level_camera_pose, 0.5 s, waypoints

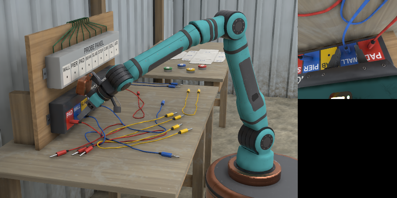R -266 560 1597, -68 71 18, -26 0 -97, 44. Camera 637, 0 30 95, 100 1 0
R434640649432571518474500403044

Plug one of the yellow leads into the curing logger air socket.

R441634650437572528459500409044
